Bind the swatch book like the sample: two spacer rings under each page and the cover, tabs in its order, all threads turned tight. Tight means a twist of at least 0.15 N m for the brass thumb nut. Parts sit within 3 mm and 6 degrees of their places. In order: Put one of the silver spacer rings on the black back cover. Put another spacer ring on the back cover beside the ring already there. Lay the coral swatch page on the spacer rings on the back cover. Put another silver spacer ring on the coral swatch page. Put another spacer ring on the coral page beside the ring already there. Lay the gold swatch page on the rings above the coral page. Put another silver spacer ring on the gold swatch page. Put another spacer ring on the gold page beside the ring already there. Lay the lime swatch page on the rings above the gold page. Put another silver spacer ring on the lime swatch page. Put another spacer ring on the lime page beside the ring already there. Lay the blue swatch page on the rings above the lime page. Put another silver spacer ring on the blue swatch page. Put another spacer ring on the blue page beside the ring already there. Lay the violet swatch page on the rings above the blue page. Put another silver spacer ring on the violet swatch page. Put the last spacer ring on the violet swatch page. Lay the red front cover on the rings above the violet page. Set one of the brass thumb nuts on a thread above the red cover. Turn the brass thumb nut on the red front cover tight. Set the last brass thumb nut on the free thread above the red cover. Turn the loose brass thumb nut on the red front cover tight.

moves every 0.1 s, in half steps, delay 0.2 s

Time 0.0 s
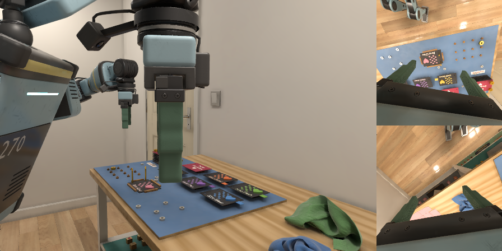C506 R495521323500600500488500599110e441465269 L441530504501600500487500599110e379498543

hold
B501501502
B502505506
B504511512
B505516517
B507521523
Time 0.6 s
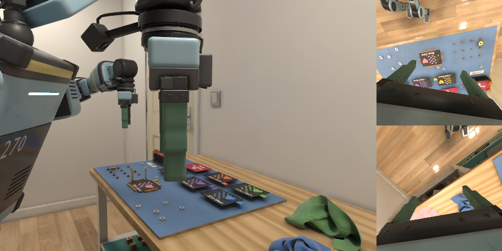C506 R497521327500600501486499599110e444465273 L439529507501600501485499599110e377498546

B509525528
B510529532
B511532535
B511534538
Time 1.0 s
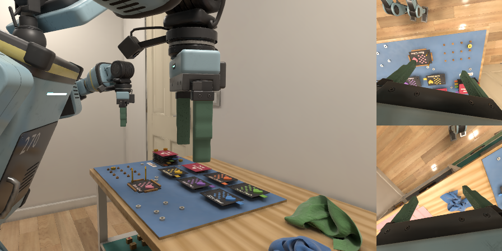C506 R505521348500600500478500598110e455465290 L432529523501600501477500597110e366498556

B512536540
B512536540
B512536540
B512536540
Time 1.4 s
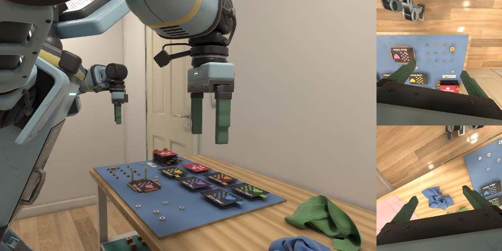C506 R512521380500600500466500594110e470465316 L419530545501600500466500594110e350498569

B512535539
B511532536
B509528532
B508525529
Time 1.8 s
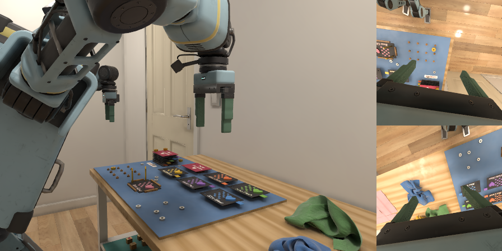C506 R516520412500600500456500590110e482465343 L404530564501600500455500589110e333498580

B507521524
B506516518
B504511512
B503506507
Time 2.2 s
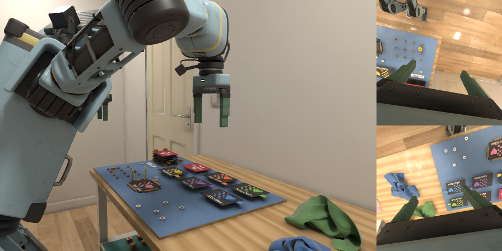C506 R516520432500600500449500586110e488465360 L393530576501600500448500585110e321498586

hold
hold
hold
hold
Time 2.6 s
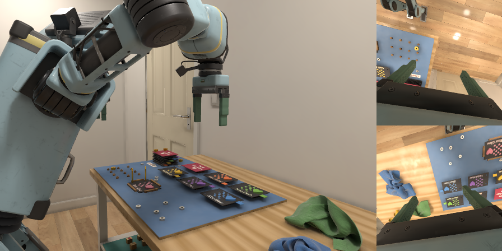C506 R516521435500600500448500585110e489465363 L392530577500600500447500585110e319498587

hold
hold
hold
hold
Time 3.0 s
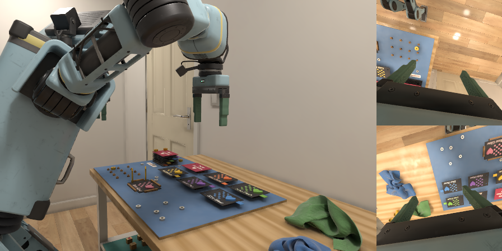C506 R516521435500600500448500585110e489465363 L392529577500600501447500585110e319498587

hold
R502500496
R503502490
R504504484498500499500e493498492
R504504482497498496500e491496491
R506504479e489500486
R507508472498498499500e487502482
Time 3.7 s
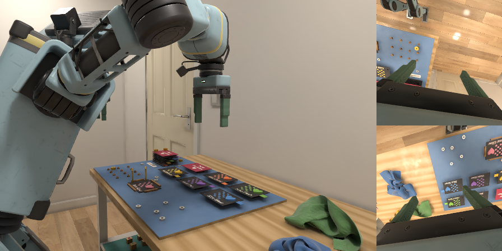C506 R517521433500600499448501585110e487465361 L392529577500600501447500585110e319498587

R507510468498498499500e486504479
R506510465497496496500e485506477
R505512462497496496500e483506476
R504516460496496498500e481508475
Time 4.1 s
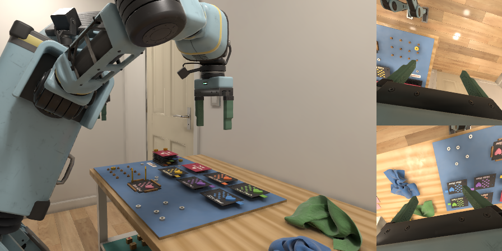C506 R518523426502600498446502584110e484466357 L392529577500600501447500585110e319497587

R503518459498496499500e481512475
R501520458498494499500e480514472
R498522459497492501500e480516472
R497526461497490501500e482520473
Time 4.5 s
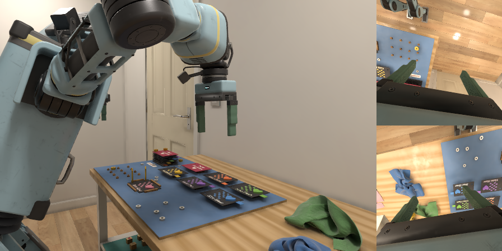C506 R519526418503600497443504582110e480469351 L392530577500600500447500585110e319497587

R495530464499490502500e482524473
R492532467501488503500e481524475
R487536471501486503500e483528476
R486538478501484503500e486532478
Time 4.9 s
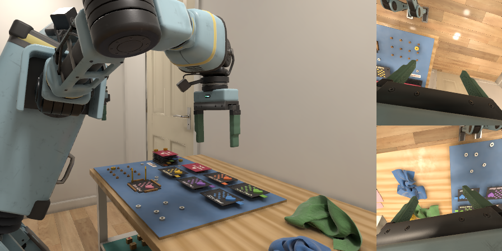C506 R518533409503600497437504578110e476474345 L392530577500600500447500585110e319498587

R486540484503482504500e489534481
R483544489503480504500e489538481
R480544495503478504500e494540486
R479544503504476506500e500542491
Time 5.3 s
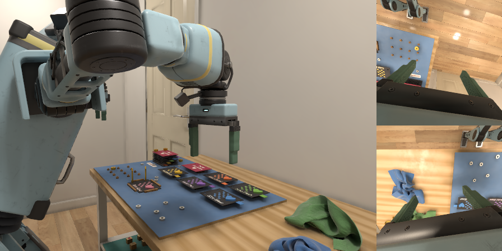C506 R515541405500600499427501568110e473482340 L392530577500600500447500585110e319498587

R479542510504474504500e503542495
R477542515503472504500e504544496
R476540522504470502500e507540499
R476538526505468503500e510534503
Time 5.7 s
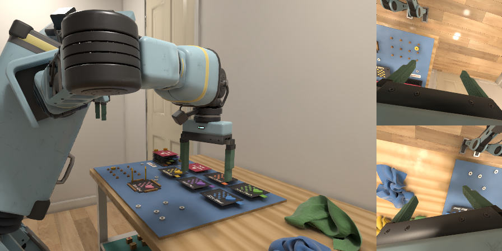C506 R510551406497600502415497553110e473492339 L392529577500600501447500585110e319497587

R474534530505466503500e514532507
R476532531504468502500
R477528533503466499500
R477526533503466499500e520528514
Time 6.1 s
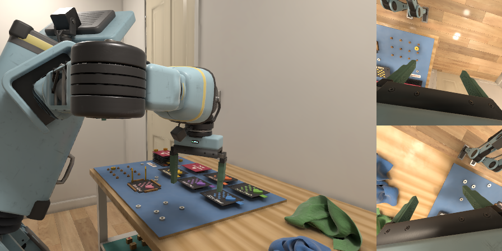C506 R504559412495600504405494530110e476499340 L392530577500600500447500585110e319498587

R477524533503466499500e522520518
R480518532503466499500e522510515
R478518531501464498500
R480514528501466498500
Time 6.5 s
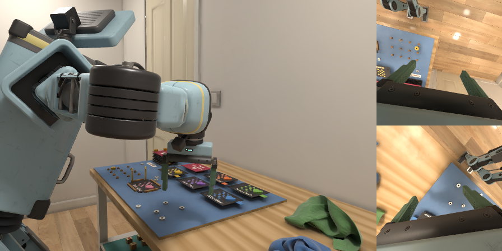C506 R500565419494600504400494505110e480504344 L392530577500600501447500585110e319498587

R480514523501468498500e519508520
R482512522499472497500e520502519
R485508522500474496500e519500520
R485508517499474497500e516500517
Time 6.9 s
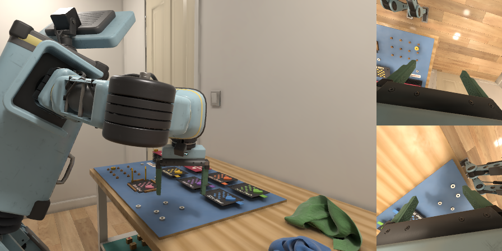C506 R495568425495600504402496479110e485506348 L392529577500600501447500585110e319497587

R487506513499476497500e513500513
R490506511497478496500e514494512
R491504509497482496500e513496513
R494502508499484497500e510496512
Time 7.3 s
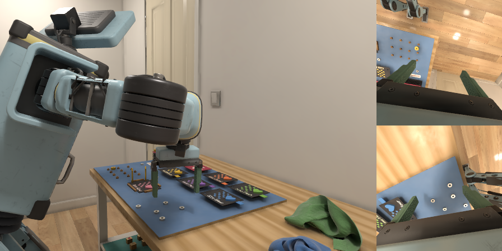C506 R492569429497600502408498461110e488506352 L392530577500600501447500585110e319497587

R495502506499486497500e507496508
R496502504499490497500e505498507
R496502503498492499500
R497502501
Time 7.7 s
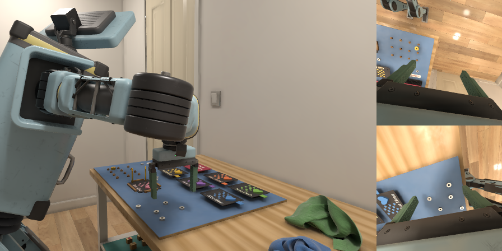C506 R491570431500600501413500450110e490505354 L392529577500600501447500585110e319497587

R499500502500498500500
hold
hold
hold
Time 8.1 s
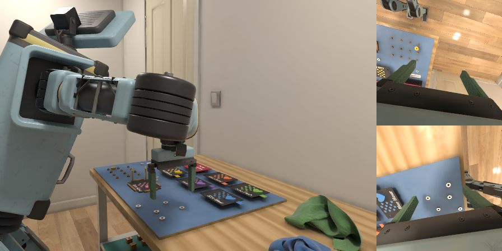C506 R490570431500600500415500448110e491505354 L392530577500600501447500585110e319497587

hold
L499500502
L498502504
L496502503500498500500
L496504504498496499500
L495504506
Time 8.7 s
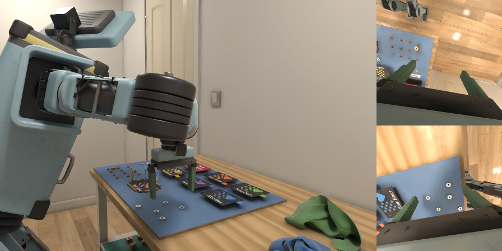C506 R490570431500600500415500448110e491505354 L391530577500600501447500585110e319497587

L494506508498498499500
L494506508498496499500
L493508510496496498500e489510495
Re500496500 L492508512496496498500e488516492
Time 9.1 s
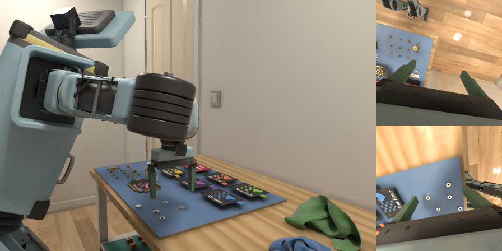C506 R490570431500600500415500448110e491505354 L390531579501600499444501583110e316498586

L490510511496496498500e487516491
L490512511496496496500e483512489
Re500502500 L491518509495494497500e484518488
L491516509495494497500e486522488
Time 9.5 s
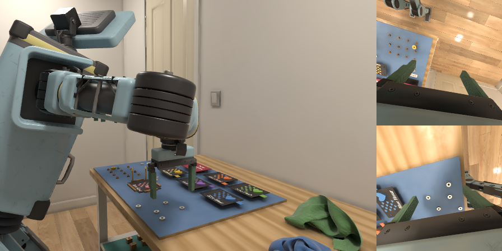C506 R490570431500600500415500448110e491505354 L388533581503600496442506581110e313501584

L493518510494496495500e488524488
L493522510492496494500e487528487
L494524508492496494500e487530487
L497528505490496493500e493532488
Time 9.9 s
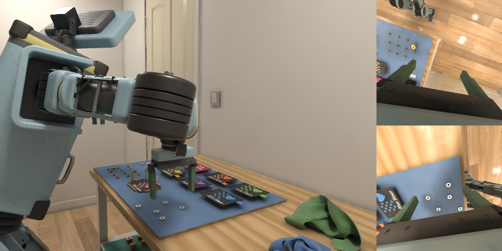C506 R490570431500600500415500448110e491505354 L387537583507599490439512579110e310507581

L501528503490496493500e495538488
L504532502490498493500e495538488
L505536498488500492500e499544488
L512536495487500489500e502548487
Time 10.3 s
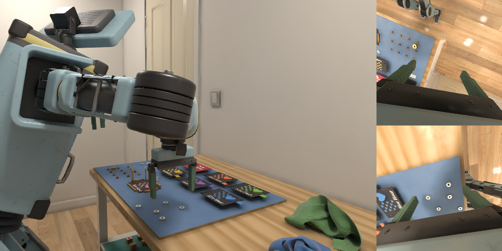C506 R490570431500600500415500448110e491505354 L387544584513598483439521576110e308514578

L518538491487502489500e505548489
L524540487486504488500e513552491
L530538484486506488500e517552493
L537540480487508487500e523554494
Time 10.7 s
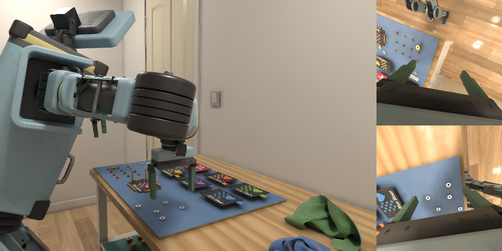C506 R490570431500600500415500448110e491505354 L391552582520594473442534574110e310525576

L543538477487510487500e528554494
L549536468487512487500e536554495
L555532465487514487500e544554497
L562532461487516485500e547552499
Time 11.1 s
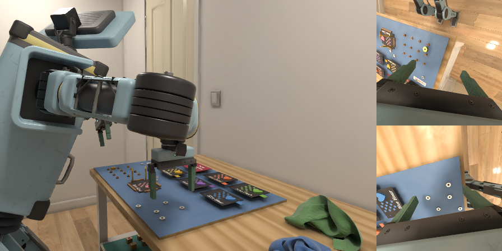C506 R490570431500600500415500448110e491505354 L400560577527588461452547574110e316537575

L566526457490518484500e554546500
L569522451491520487500e560542501
L573518447492522485500e565538503
L576514442494524486500
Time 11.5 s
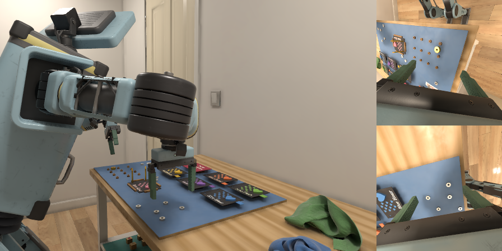C506 R490570431500600500415500448110e491505354 L414566568529581450468558575110e328547575

L575508439495526487500
L574502436498528486500e578520505
L571500433500530487500e577510507
L567498433502530487500e579506508
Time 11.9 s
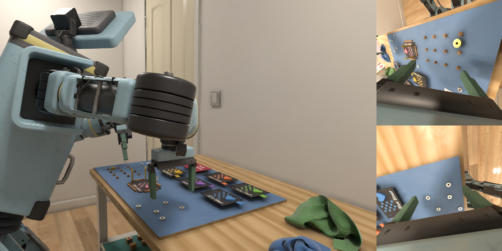C506 R490570431500600500415500448110e491505354 L431568554526576441491563577110e345554576

L563496431504530488500e580502506
L559494431506532487500e582496505
L556492432508532488500e582488505
L550492435510532489500e581484504
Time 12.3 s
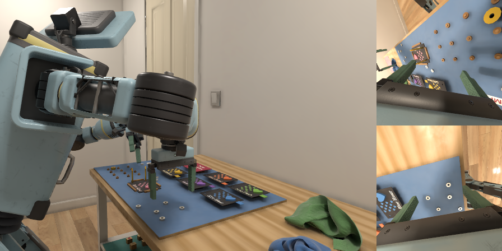C506 R490570431500600500415500448110e491505354 L445567539519576438515560579110e363554578

L544492439512530490500e576478504
L538494441513530491500e574472503
L533496447515530492500e571468502
L528498452517530493500e567464500
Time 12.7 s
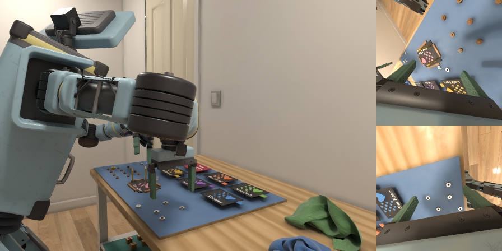C506 R490570431500600500415500448110e491505354 L455566525510581442538551577110e381549579

L526500457520528492500e565460499
L523502462520526492500e561458499
L518504469519524494500e555458496
L516504477521524495500e552456494
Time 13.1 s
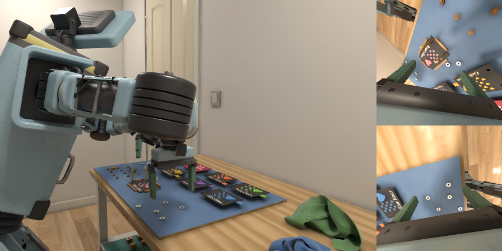C506 R490570431500600500415500448110e491505354 L461566515503588453557537573110e395541578

L513504482521524495500e548456493
L513506487521520495500e544456493
L512508493522518495500e539456493
L511506496521518497500e536458491
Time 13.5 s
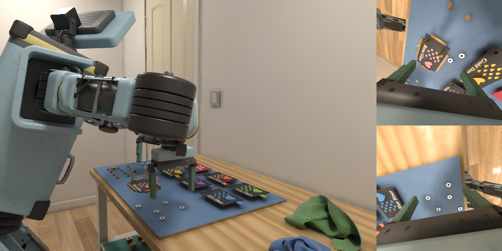C506 R490570431500600500415500448110e491505354 L464567510499594467570524567110e406531577

L509506500519516498500e530460493
L509506504517514497500e528462494
L510506507517512497500e523464494
L508504506517512497500e521466493
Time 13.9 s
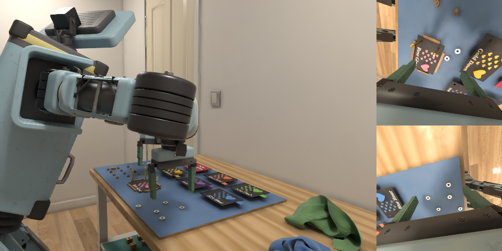C506 R490570431500600500415500448110e491505354 L466569510498598482579513560110e413522575

L507502508515510496500e517470493
L506502510513508497500e514476494
L505502509512506499500e512478495
L503504508509506500500e510482494
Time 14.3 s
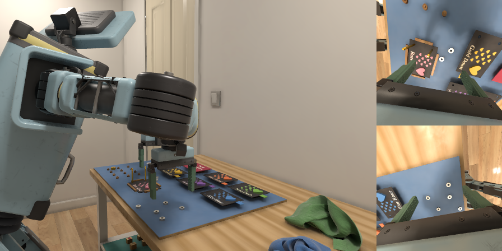C506 R490570431500600500415500448110e491505354 L468570512500600493583504555110e417516574

L505500507507504499500
L504500504505502498500
L501500503503502499500
hold
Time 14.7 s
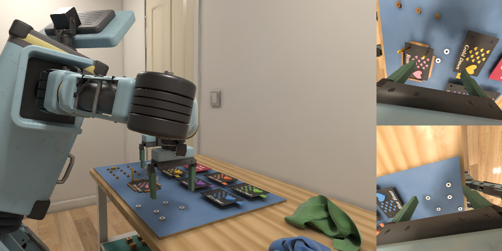C506 R490570431500600500415500448110e491505354 L469570513500600499585500553110e418513573

hold
R495508497502494501460 L500504500500508500460
R487518496504488502460 L500506500500516500460
R481526493506484505460 L500508500500526500460
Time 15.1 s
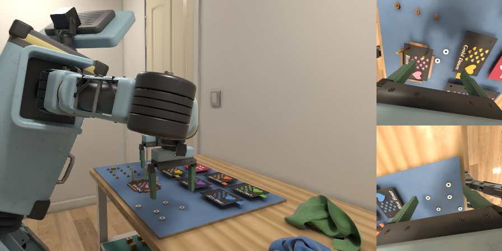C506 R490571431500600500416500446110e490505354 L469570514500600500587500550105e418513573

R479528494508482506500 L500508500500532500460e503494499
R479530494508480506460 L500510500500534500460
R481530493508478506460 L502510501500536500467
R485528495506482505460 L502510501500538500500
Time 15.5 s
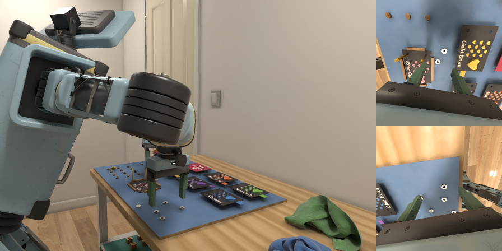C506 R485577429495600505424500435076e487506351 L469572514500600500595500530047e418512573

R490524497505488503467 L500510500500538500500
R494516499504492502500 L500510500500538500500
R498508499 L500510500500538500500
L500510500500538500500
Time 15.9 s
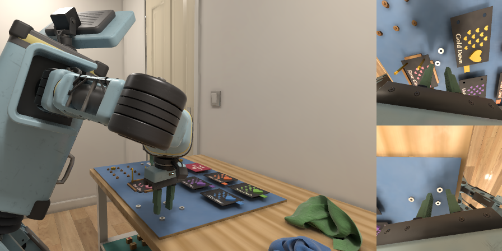C506 R483582429492599509431501428028e486507349 L469574514500600500600500501028e419513572

L500510500500538500500
L500510500500536500500
L500510500500536500500
L500510500500538500500
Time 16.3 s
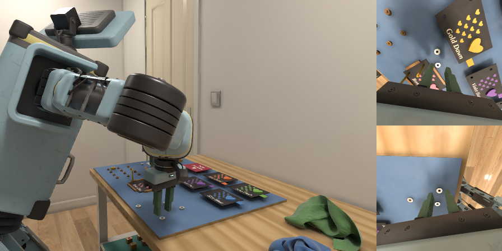C506 R483582429491599509431500427028e486507349 L469577514500600500596500472028e419514572

L502510501502538501500e504494497
L502510501500538500500e504494497
L502508501500536500500
L499510502500536500500
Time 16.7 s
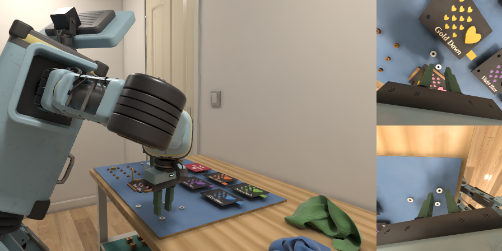C506 R483582429492599509431501428028e486507349 L469579514500600500584500446028e419513572

L500510500500538500500
L500510500500536500500
L500508500500534500500
L500508500500528500500
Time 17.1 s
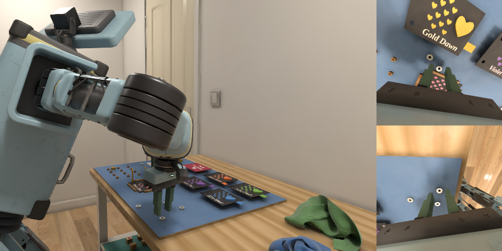C506 R483582429491599509431500428028e486507349 L469581514500600500568500427028e419513572

L500506500500520500500
L500504500500512500500
L500504500
hold
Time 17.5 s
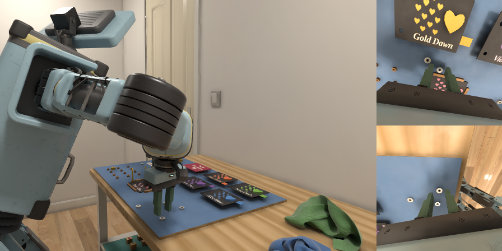C506 R483582429491599509431500428028e486507349 L469582514500600500552500415028e419514571

hold
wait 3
R498508504 L497508496
R496518504 L495516491500500500493
R496524503 L495516491
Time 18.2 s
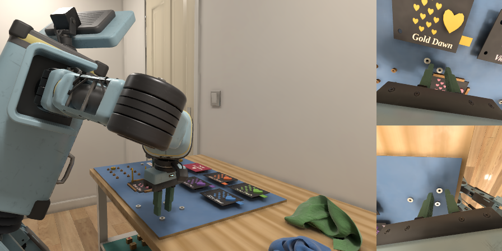C506 R483583429492599509431501428028e486507349 L469583514500600500552500415028e419514571

R500522500499500502493 L499506497500500500478
R500514500
hold
hold
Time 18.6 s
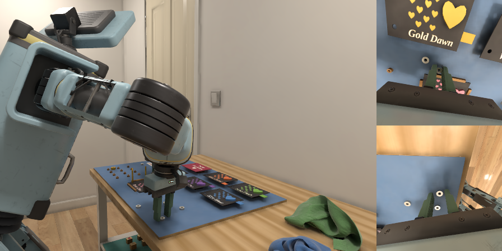C506 R482587429491599508431500427021e487509351 L469585513500600500552500415013e420516571

R500500500500500500479 L500500500
hold
hold
hold
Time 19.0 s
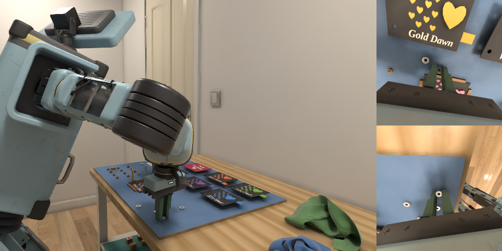C506 R482587429491599508431500427013e487509351 L469585513500600500552500415013e420516571

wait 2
L500486500500496500500
L500470500500490500500
L498454499500484500500e502472505
L495444497499480502500e501466507
L490438497499476502500
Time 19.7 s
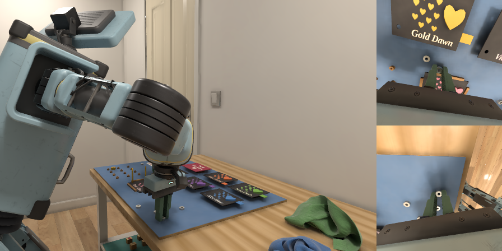C506 R482587429491599508431500427013e487509351 L469581513500600500557500418013e420512571

L481436497500476500500
L469450496500478500500
L460464491500478500500
L462484492500482500500
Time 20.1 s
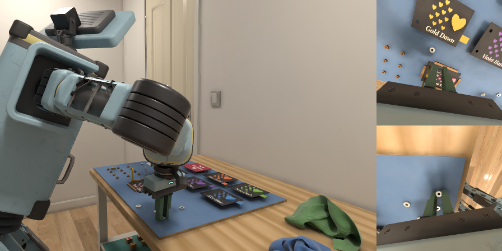C506 R482587429491599508431500427013e487509351 L465568512500600500570500429013e418506574

L468498493499486502500
L480504495499492502500
L490504497
hold
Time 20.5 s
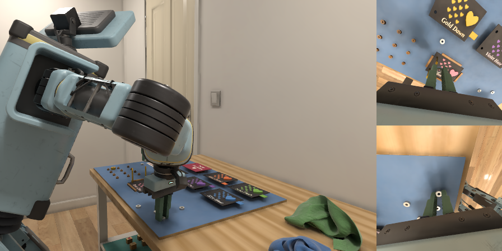C506 R482587429491599508431500427013e487509351 L457565511500600500578500438013e416506576

hold
hold
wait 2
L504508506
L505516513
